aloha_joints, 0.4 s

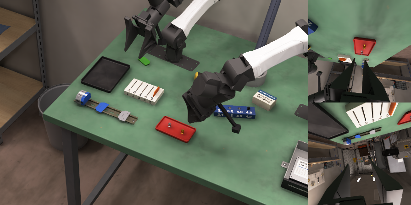R joints -14 -60 149 28 83 -4, 289 -339 150, 89 -10 -45, 11 99 -1, 58. L joints 39 28 84 40 58 -47, 387 -48 77, -4 -66 -75, 100 -6 0, 26. Camera 1478 389 1204, -65 -35 -68, -52 85 6
[0.681, 0.489, 1.474, 0.706, 1.004, -0.816, 0.34, -0.245, -1.051, 2.605, 0.491, 1.452, -0.067, 0.78]

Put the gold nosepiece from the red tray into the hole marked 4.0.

[0.680, 0.609, 1.386, 0.709, 0.995, -0.848, 0.34, -0.205, -0.930, 2.572, 0.524, 1.141, -0.356, 0.78]
